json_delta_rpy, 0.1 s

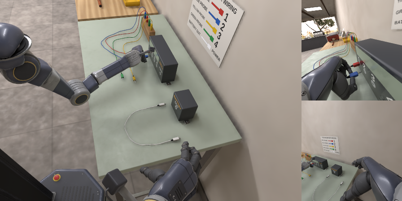R 520 -84 349, -8 69 -72, 89 38 27, 96, tips 15 -12 123, 21 106 124, 4 106 125, -13 107 122, -28 104 102. L 494 672 36, 41 35 -84, 25 -93 -27, 3, tips 18 -34 106, 18 -57 108, 7 -45 64, -10 -42 57, -22 -41 52. Base. Camera 446 -270 800, 7 63 -78, 100 -3 7

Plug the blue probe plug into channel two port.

{"left": {"position": {"x": 2.2, "y": 0.7, "z": -0.6}, "grip": 0.00}}
